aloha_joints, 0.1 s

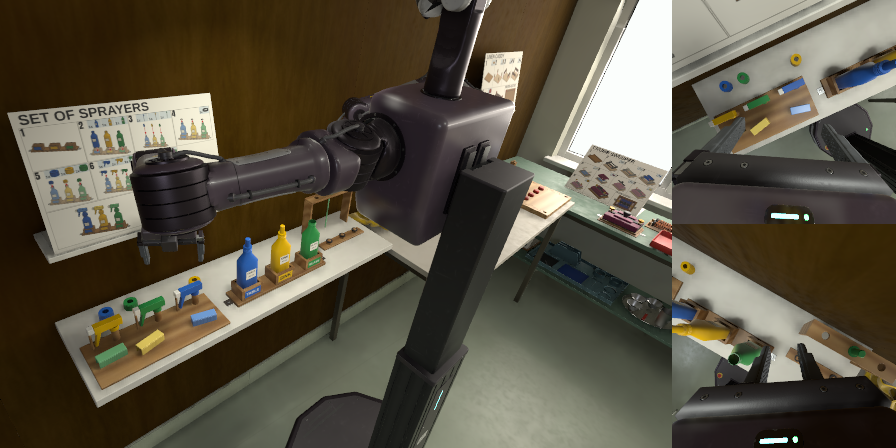R joints 99 46 -120 108 -49 -9 115, 507 -153 1059, 27 18 -95, 56 -83 0, 37. L joints 105 88 -123 110 -57 -3 80, 423 397 1051, 23 -13 -96, -50 -87 0, 110. Torso joints 918. Base. Camera -351 731 1691, 55 -65 -53, -70 -70 13
[1.824, 1.538, -2.151, 1.923, -0.994, -0.060, 1.390, 1.00, 1.731, 0.802, -2.087, 1.882, -0.853, -0.159, 1.999, 0.34, 0.918, 0.000, 0.000, 0.000]

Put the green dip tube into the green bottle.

[1.820, 1.535, -2.155, 1.920, -0.987, -0.061, 1.389, 1.00, 1.726, 0.877, -2.108, 1.808, -0.836, -0.133, 1.967, 0.34, 0.920, 0.000, 0.000, 0.000]
